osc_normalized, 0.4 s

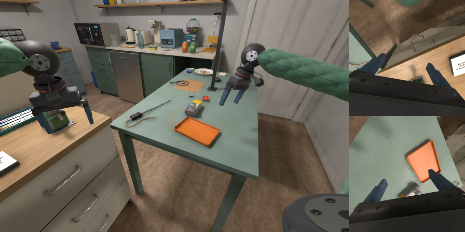R 565 -527 162, 8 23 -97, -17 96 22, 110. L 631 111 189, 0 0 -100, 0 100 0, 110. Camera 139 -41 485, 75 -35 -56, -42 -91 0

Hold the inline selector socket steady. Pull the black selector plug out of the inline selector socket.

[0.117, 0.128, -0.037, 0.019, -0.035, 0.126, -1.00, 0.000, 0.000, 0.000, 0.000, 0.000, 0.000, -1.00]
